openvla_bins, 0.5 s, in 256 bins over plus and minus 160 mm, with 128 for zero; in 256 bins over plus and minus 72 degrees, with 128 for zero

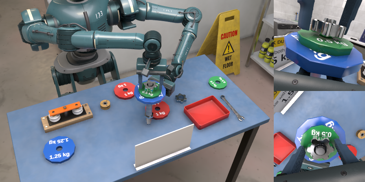R 55 -22 1210, 0 73 68, -100 -5 5, 68. L 50 30 1255, -58 58 -58, -82 -40 41, 27. Base. Camera 1056, 0 -72 -69

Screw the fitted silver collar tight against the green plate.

128 128 128 128 52 56 158 128 128 128 128 128 128 18 128 128 128
